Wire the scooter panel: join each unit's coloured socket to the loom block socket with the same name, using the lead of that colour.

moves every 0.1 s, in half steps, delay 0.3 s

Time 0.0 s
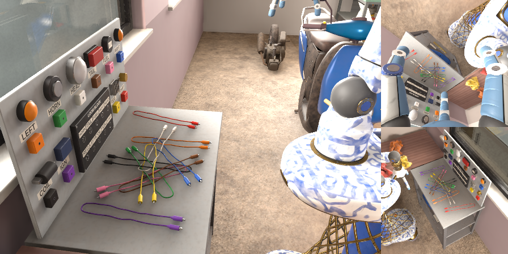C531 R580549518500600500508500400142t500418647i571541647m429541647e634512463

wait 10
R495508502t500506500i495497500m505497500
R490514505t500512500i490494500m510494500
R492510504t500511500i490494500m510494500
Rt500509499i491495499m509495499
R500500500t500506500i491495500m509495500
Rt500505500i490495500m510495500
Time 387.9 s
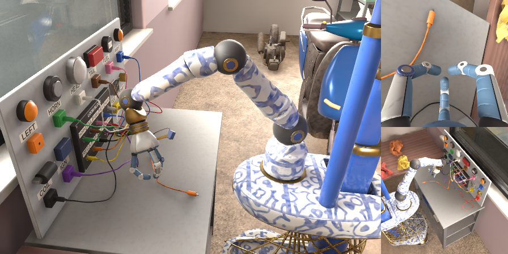C531 R478662452532585459458474413016t500484633i514508633m486508632e531572473

R545544510499462496500t500498502i504502503m498501503
R523542506499478497500
R509530503
R504516501m498501501
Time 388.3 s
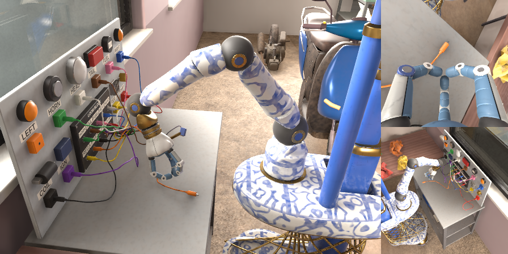C531 R492666455544585472488474404008t500487631i509505630m490506630e534570472

Rt500499500
hold
hold
hold
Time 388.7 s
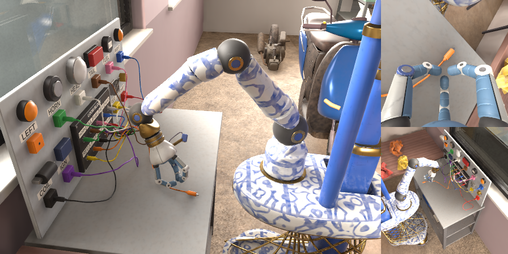C531 R494671455546585474494474404015t500485633i513508633m487508633e532572471

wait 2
R515512495
R527524488498500499500
R533530486
R527534490
R515530495
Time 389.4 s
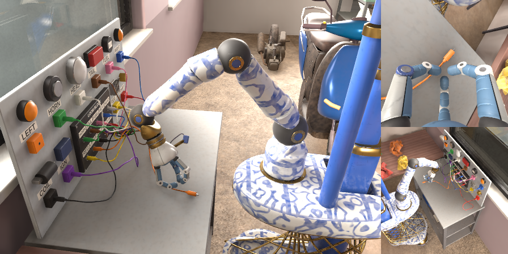C531 R496673455546585474494474404015t500484633i513508633m487508633e532571471

R505526498t500503500i497499500m503498500
R502518501t500505500i495497500m505497500
R499512502t500505500i500500501
R500514500t500505500m505497499
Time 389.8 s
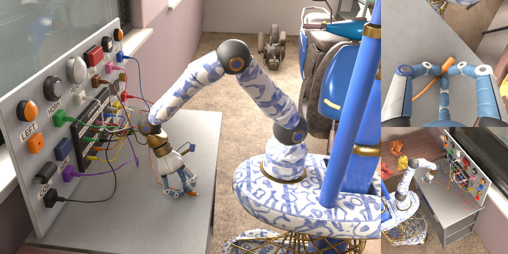C531 R500680453546585474494473404015t500484633i514508633m487508633e532572471

R500516500t500499499i501500501m505497499
Rt500498500i501500502m505497500
Rt500500499i502500501m500499499
Rt500504499i497497499m504497496
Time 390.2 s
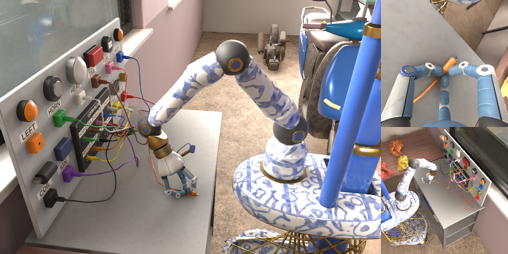C531 R500680453546585473494473404009t500489633i515510631m492505633e531572471

R501510498
R501504498
R501496498t500503499
R501486498
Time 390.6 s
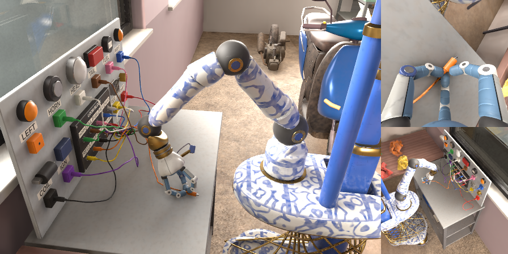C531 R500681453546585474494474404008t500490632i516510630m494505632e531572470

R503478499
R500472500t500503498i498499500m504496497
R500470500t500504498i498499500m505495496
R500468500t500505497i497499499e514488496
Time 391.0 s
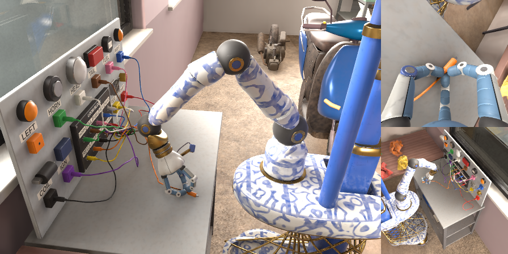C531 R500678453546585474494473404005t500490632i513507630m494505632e532571471

R500470500i497499499m506494495e514490496
R500482500t500506497i497499499m507494495
Ri498499499
Ri498499499
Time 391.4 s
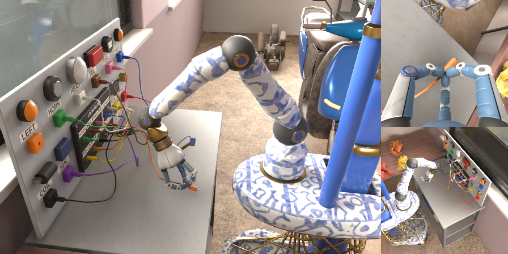C531 R500672453546585474494473404003t500491632i510506629m495505632e536569471

Rt500506496m507493494
R500498500
R500488500t500507496i497498498m508492493
R499472497500502500500
R493448491504510501500
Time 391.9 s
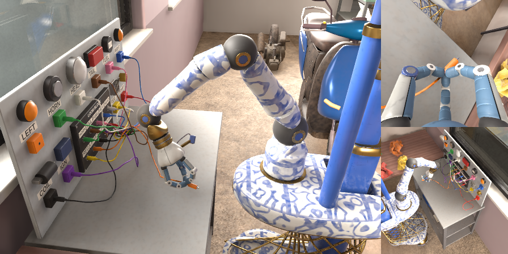C531 R500671453546585474494473404002t500492632i509505629m495506633e536568471

R486428485510522501500
R479424480518540502500
R475430476522556504500t500508494i495498497m510491491
R471438475524564504500t500510493i493497496m512490489
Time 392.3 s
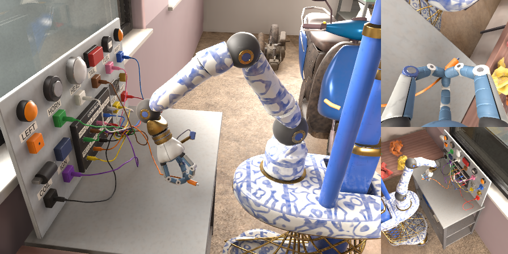C531 R499665452545585473491474404001t500492633i509504629m495506633e539566471

R471444475521566505500t500511492i492496494m514489487
R467448473520568505500t500512491i490495493m515488486
R467448473516568503500t500513490i488494492m517487484
R464452470511570504500t500514489i488495491m518486482
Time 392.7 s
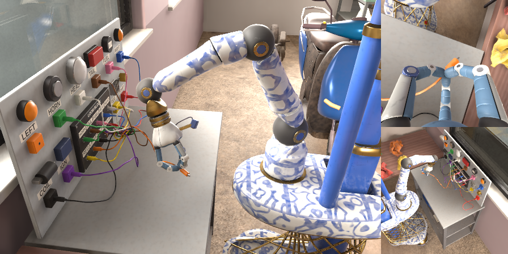C531 R493649447531591472452490413000t500493633i509504629m496506633e550560471

R464454470509570505500i488495491
R461456471507570505500m518485482
R458456470505570504500
R458460470501570504500
